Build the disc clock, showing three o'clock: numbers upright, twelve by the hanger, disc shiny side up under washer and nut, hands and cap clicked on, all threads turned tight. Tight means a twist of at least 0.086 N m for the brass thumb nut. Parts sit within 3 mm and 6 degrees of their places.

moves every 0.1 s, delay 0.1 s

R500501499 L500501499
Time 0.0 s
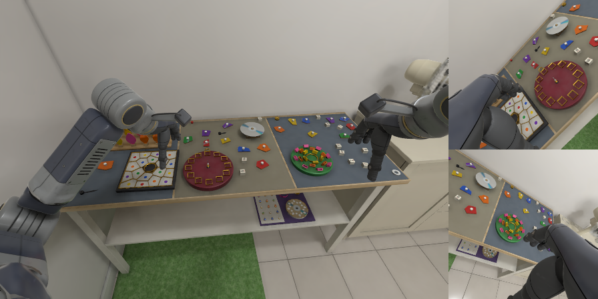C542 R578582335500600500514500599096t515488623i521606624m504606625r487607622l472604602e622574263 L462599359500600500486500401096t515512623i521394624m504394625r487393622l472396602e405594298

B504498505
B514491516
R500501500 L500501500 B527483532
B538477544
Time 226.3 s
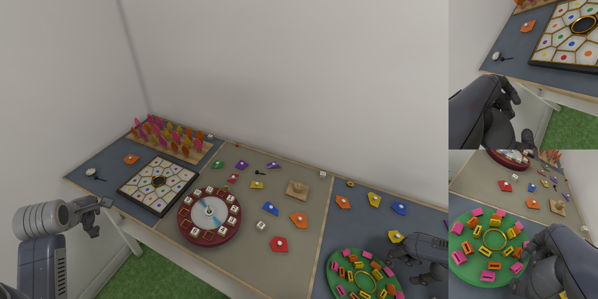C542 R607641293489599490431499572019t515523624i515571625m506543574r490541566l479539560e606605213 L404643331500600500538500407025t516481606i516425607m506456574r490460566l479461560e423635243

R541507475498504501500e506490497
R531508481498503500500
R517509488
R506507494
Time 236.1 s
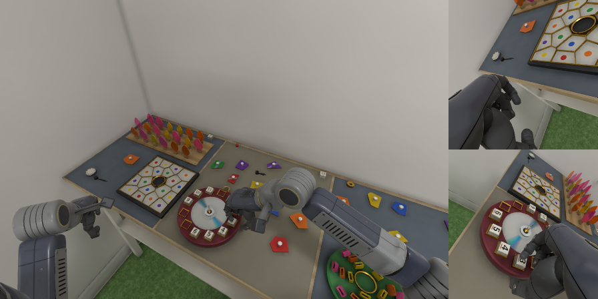C542 R511640329495600494420500559019t515523624i515571625m507543572r490540564l478539558e591609274 L404644330500600500538500407025t516481606i516425607m506456574r490460566l479461560e423635242

R531510507503505497500
R518509504501503498500
R507508502501501498500
hold
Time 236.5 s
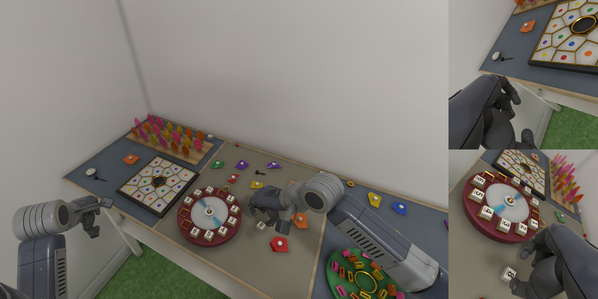C542 R526644333499600499425499566019t515523624i515571625m507543574r490540566l479539559e597610265 L404643330500600500538500407025t516481606i516425607m506456574r490460566l479461560e423635242

R499502500
hold
hold
R498503499500501500500
R498506499500503500500
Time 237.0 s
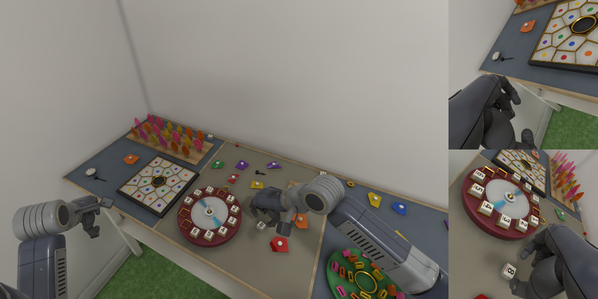C542 R526645333500600500425500566019t515523624i515571625m507543574r490540566l479539560e597610265 L404643330500600500538500407025t516481606i516425607m506456574r490460566l479461560e423635242

R498511499499504500500
R497514499499503500500t500503500i500496500
R498514499500502499500t500510500i500489500
R498513500t501504500i501496500
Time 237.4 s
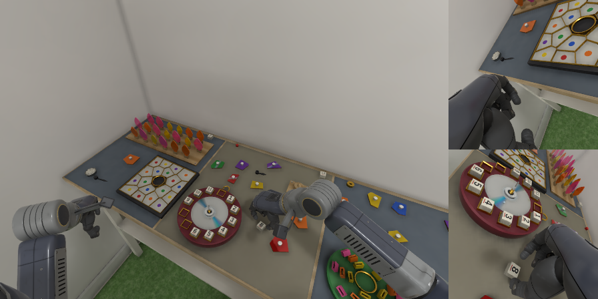C542 R526649333499600499428500569018t515523624i515570625m507543574r490540566l479539560e596613263 L404643330500600500538500407025t516481606i516425607m506456574r490460566l479461560e423635242

R498510500500501500500t500501500i500498500
R499506500t500503500i500497500
R499503499t500503500
hold
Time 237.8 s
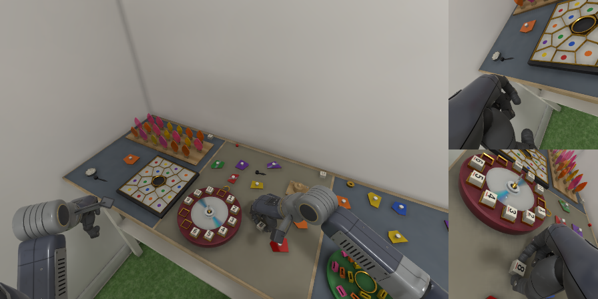C542 R526653333500600500429500570010t515528624i515564625m507543574r490540566l479539560e595615261 L404643330500600500538500407025t516481606i516425607m506456574r490460566l479461560e423635242

Ri500497499
Rt501507498i502491497m500500499r500501499l500500499
Rt501513496i502486495m500500497r500500497l500500497
Rt501515495i502485495
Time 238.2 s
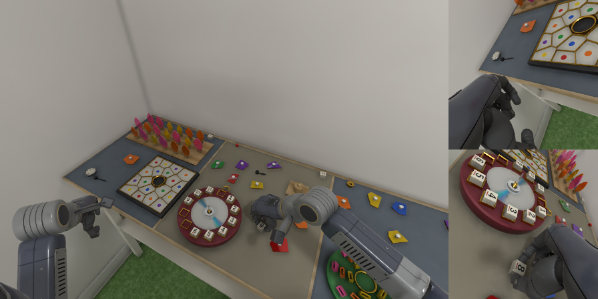C542 R526653333500600500429500570007t515530624i515561625m507543574r490540566l479539559e594615261 L404643330500600500538500407025t516481606i516425607m506456574r490460566l479461560e423635242

Rm500500497r500500497l501500497
Rm500500497r500500497l501501497
Rt502514496m500500497
Rm500500497r500500497l500500498
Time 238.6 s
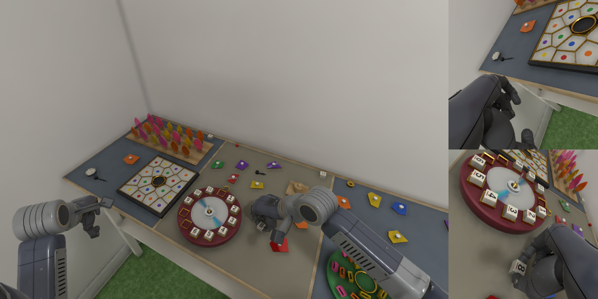C542 R526653333500600500429500570006t515531624i515561625m507543570r490540562l479539556e594615261 L404643330500600500538500407025t516481606i516425607m506456574r490460566l479461560e423635242

R498500500m500500497r500501497l500500498
R498496500
R496492500m500500497r500501498l500501498
R489484501500499500500
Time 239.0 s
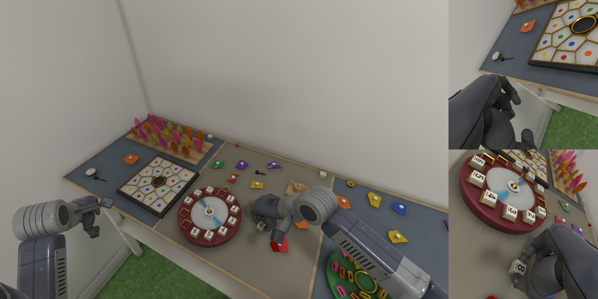C542 R526652333500600500429500570006t515531624i515561625m507543567r490540558l479540553e595614261 L404643330500600500538500407025t516481606i516425607m506456574r490460566l479461560e423635242

R481478502500497500500
R467474505500495499500m500501498r499501499l500501499e499485523
R454473507500494499500e491482533
R446476508500493500500e483483535
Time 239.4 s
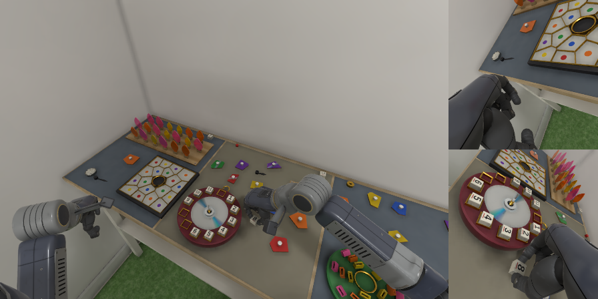C542 R518643334500600500426500567006t515531624i516561625m507544564r490541557l478541552e592610271 L404643330500600500538500407025t516481606i516425607m506456574r490460566l479461560e423635242

R441481508500492501500r500502499e477485533
R439486509500492501500
R438493509500492500500
R440502508501492500500
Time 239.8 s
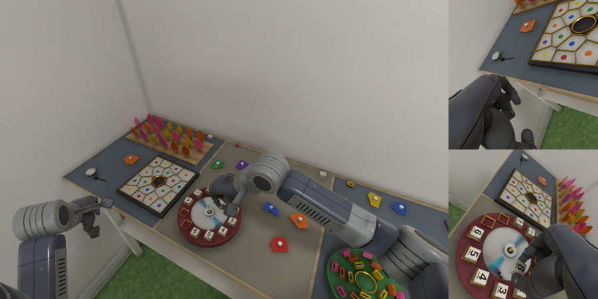C542 R494634338500600499419500558006t515531624i516561625m507545563r490543556l478541551e578601290 L404644330500600500538500407025t516481606i516425607m506456574r490460566l479461560e423635242

R443509508501492500500e470495513
R454515507501494501500e478498507
R467518505501496501500
R482516503500497500500
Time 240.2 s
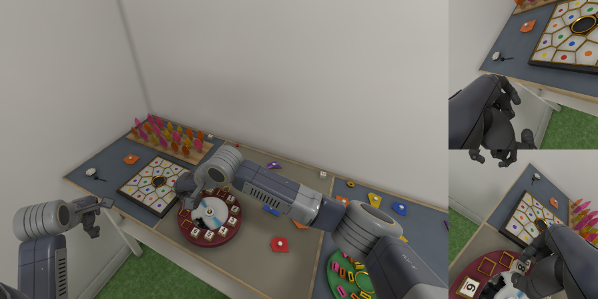C542 R470637341500600499413500549006t515531624i516561625m507545563r490543556l478541551e560597299 L404644330500600500538500407025t516481606i516425607m506456574r490460566l479461560e424635242

R493511501500499500500
R498506500
R499503500
hold
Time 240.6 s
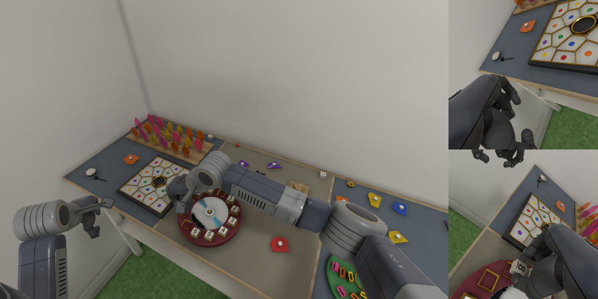C542 R466641342500600499412500547006t515531624i516561625m507545563r490543556l478541551e555598299 L404644330500600500538500407025t516481606i516425607m506456574r490460566l479461560e424635242

hold
hold
R498505500
R498509501
R498513501500501500500
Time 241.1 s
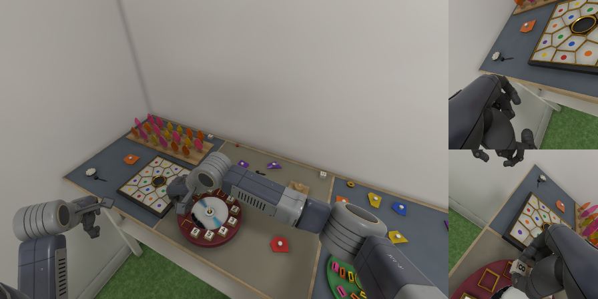C542 R465642342500600500412500547006t515531624i516561625m507545563r490543556l478541551e555598299 L404644330500600500538500407025t516481606i516425607m506456574r490460566l479461560e424635242

R498514501
R498512500501501500500
R499508500t501511497i502489497
R499504500500500499500t500504499i500496499
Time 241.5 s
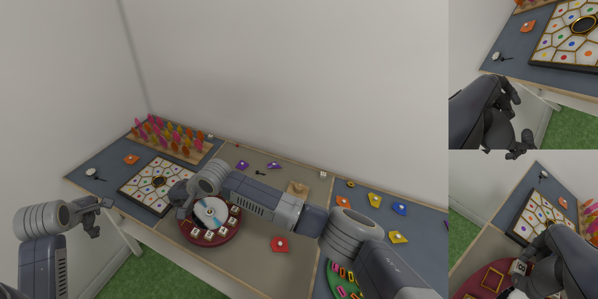C542 R465647342499600500412499548007t515531624i516561625m507545563r490543556l478541551e555601298 L404644330500600500538500407025t516481606i516425607m506456574r490460566l479461560e424635242

Rt500499500i500501500
Rt500498500i500502500
Rt500497500i500503500
Rt500497500
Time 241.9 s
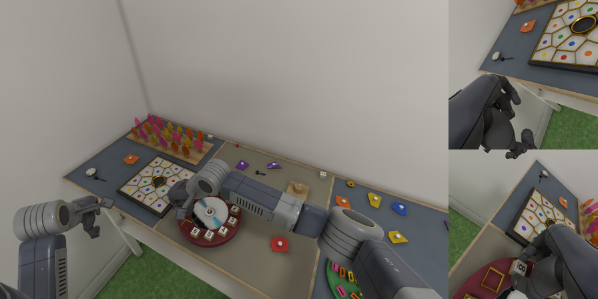C542 R465647342500600500412500548009t515529624i515563625m507545563r490543556l478541551e554601298 L404644330500600500538500407025t516481606i516425607m506456574r490460566l479461560e424635242

hold
hold
hold
Ri500500499
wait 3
R499496500
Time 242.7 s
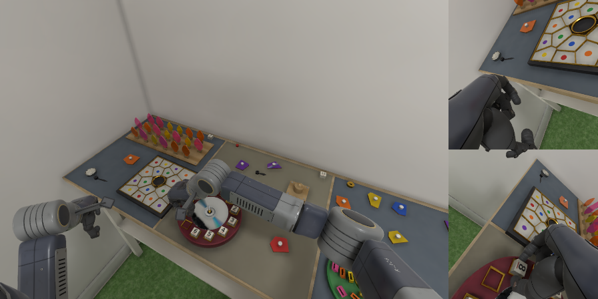C542 R465648342500600500412500548013t515527624i515565625m507545563r490543556l478541551e554601298 L404644330500600500538500407025t516481606i516425607m506456574r490460566l479461560e424635242

R499491500t500502500i500501500m499499511r500497510l501498509
R503485502t501506499i501496499m499499509r500497509l501498507
R509481503501500500500t500501500i500500501m499500509r500498508l500498507
R522479507502499499500t500504499i500496499m500501502r500500501l500500501e532494498
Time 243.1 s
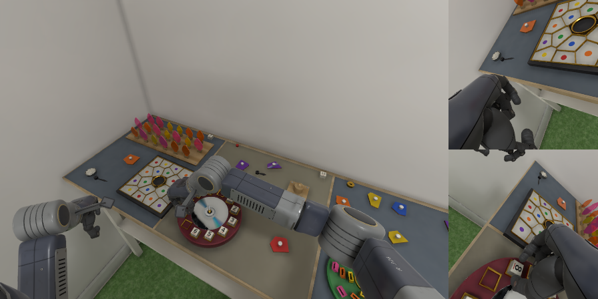C542 R466644342500600500412500548010t515528624i516565624m506543571r490540563l479539557e555600298 L404644330500600500538500407025t516481606i516425607m506456574r490460566l479461560e424635242

R535481511503499498500t500493501i499507501m500500502r500500501l500500501e540494495
R547487514504499497500r500500501e546499488
R555492516505498497500t500493501e549503482
R558498517505498497500e549505478
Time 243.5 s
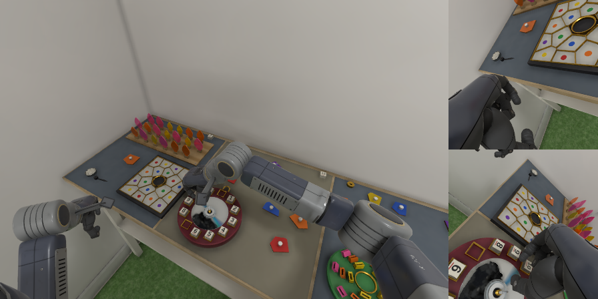C542 R481635347502600505412500547015t515526624i515568625m506543574r490540565l478539559e566597298 L404644330500600500538500407025t516481606i516425607m506456574r490460566l479461560e424635242

R559502518505498497500e546507475
R559505518505498497500e542507473
R560505518505498497500e538506472
R560505518505498497500e534505472
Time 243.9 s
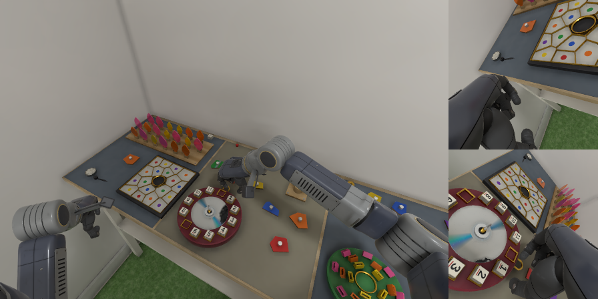C542 R508635355506599513410499544019t515523624i515570625m506543574r490540566l478539559e582598290 L404643330500600500538500407025t516481606i516425607m506456574r490460566l479461560e423635242

R560505518505499497500e529505473
R559506518505499497500e525504475
R559506518506498497500e522503477
R560505518506498497500e518502480
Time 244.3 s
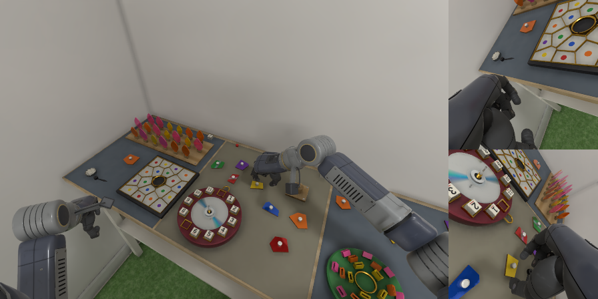C542 R534637364509597521409499542019t515523624i515570625m506543574r490540566l478539559e592599282 L404643330500600500538500407025t516481606i516425607m506456574r490460566l479461560e423635242

R560505517506498497500e515501483
R560506517506498497500e512500488
R559505517506498497500e508498493
R558505517505498497500e504496498
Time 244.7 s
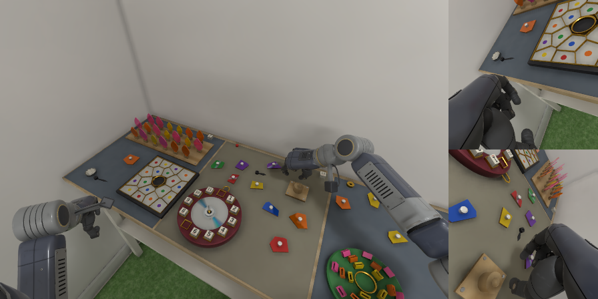C542 R561639372512595530408499539019t515523624i515570625m506543574r490540566l478539559e597598277 L404643330500600500538500407025t516481606i516425607m506456574r490460566l479461560e423635242

R555506516505499497500e502494503
R545509513505499498500e500495505
R532511509504499498500
R517510504502499498500
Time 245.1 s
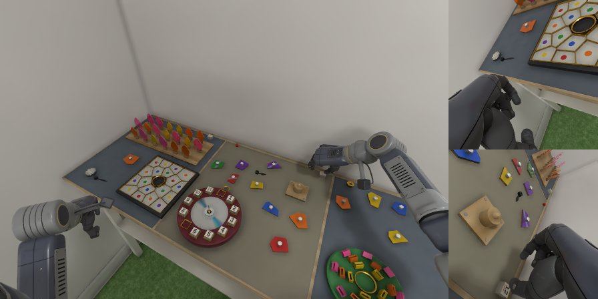C542 R585642380514592537407499537019t515523624i515570625m506543574r490540566l478539559e598596278 L404643330500600500538500407025t516481606i516425607m506456574r490460566l479461560e423635242

R506508500
hold
R498501498
hold
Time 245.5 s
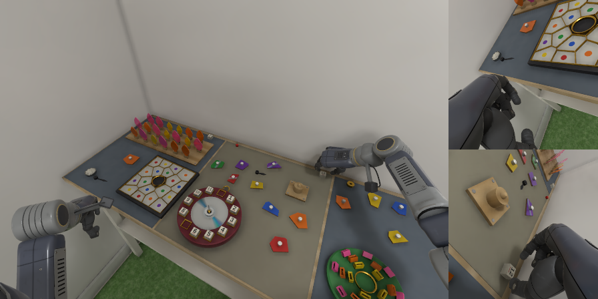C542 R591646381514591539407499536019t515523624i515570625m506543574r490540566l478539559e597595280 L404643330500600500538500407025t516481606i516425607m506456574r490460566l479461560e423635242

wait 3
R498499498
hold
hold
R499502499
R499505500
R499509501501500499500
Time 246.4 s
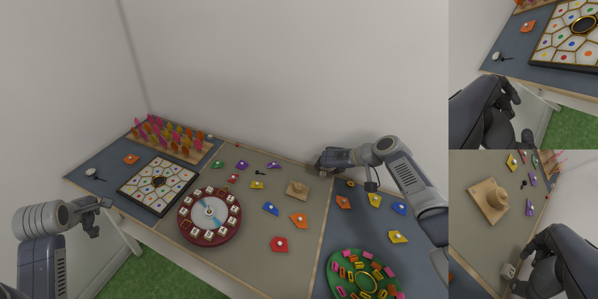C542 R591646382515591539407500536019t515523624i515570625m506543574r490540566l478539559e596595280 L404643330500600500538500407025t516481606i516425607m506456574r490460566l479461560e423635242

R500511503t500505500i500496500
R500512503i500490500
R500510502t500505500i500495500
R499507500t500504500i500495500
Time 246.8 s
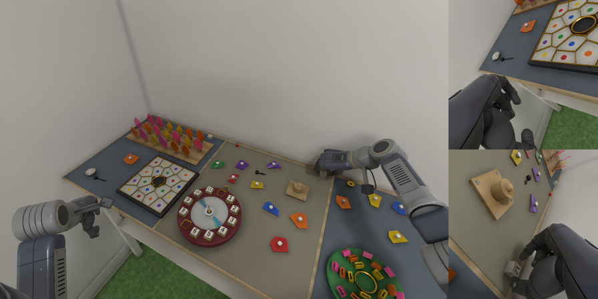C542 R591651384515591540407500536014t515526624i515567626m506543574r490540566l478539559e594596282 L404643330500600500538500407025t516481606i516425607m506456574r490460566l479461560e423635242

R499504499t500504500i500497500
Rt500504500
R498500498t500501500
Rt500506498i501492497m500500499r500500499
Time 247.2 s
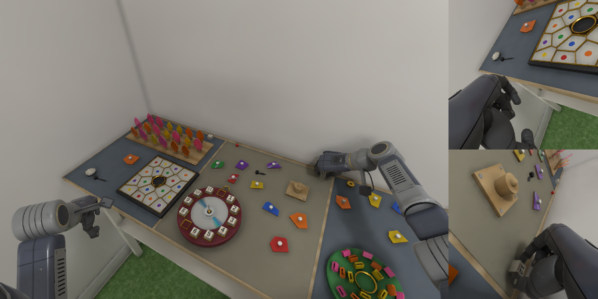C542 R592653384515590540407500536008t515530625i515563626m506543574r490540566l478539559e592596283 L404643330500600500538500407025t516481606i516425607m506456574r490460566l479461560e423635242

Rt501512496i502487495m500500497r500500497l501500497
Rt502515495i503485494
Ri502487495m500500497r500500497
Rt501515496i502487496m500500497r500500497l501501498
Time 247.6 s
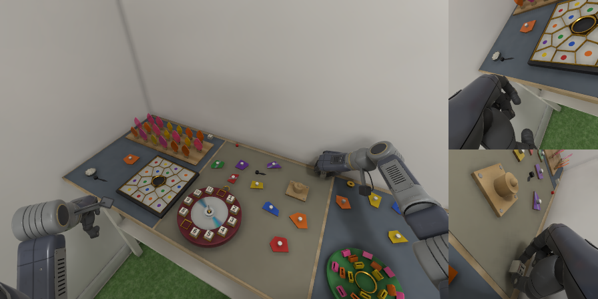C542 R592653384515590540407500536006t515530624i516560625m506543572r490540563l479539557e592596284 L404643330500600500538500407025t516481606i516425607m506456574r490460566l479461560e423635242

Ri502486496m500500497l501501498
Rm500500497r500500497l500500498
Rm500500497r500500497l500500498
hold
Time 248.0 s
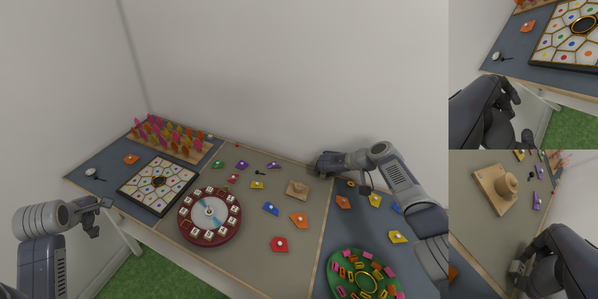C542 R592653384515590540407500536006t515531624i516561625m506544568r490540561l479540555e592596284 L404643330500600500538500407025t516481606i516425607m506456574r490460566l479461560e423635242

R497496497t502515495i502486495m500500497r500501498l500501498
R493493496
R483490494500501500500
R471489492500502500500m500501498r499501499l500501499
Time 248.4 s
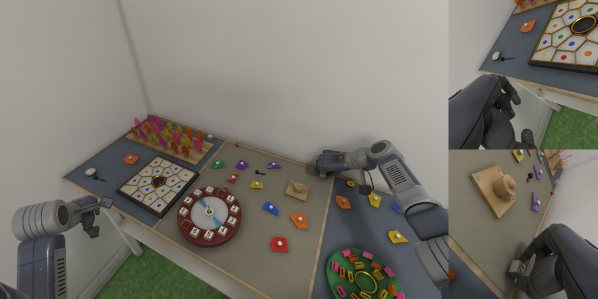C542 R591652384515590540407500536006t515531624i515561625m506544565r490541558l479541552e593596283 L404643330500600500538500407025t516481606i516425607m506456574r490460566l479461560e423635242

R457490488e508509484
R446491485500502500500e507509485
R440493484499502500500r500501499
R438495484499502500500
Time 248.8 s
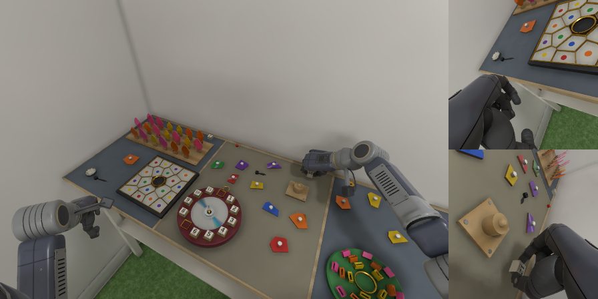C542 R574648380516590540408500539007t515531624i515561625m506545563r490541557l478542552e596600277 L404644330500600500538500407025t516481606i516425607m506456574r490460566l479461560e423635242

R437495484
R438495484500502501500e496507499
R438495484e495505502
R438495484499502501500e491505505
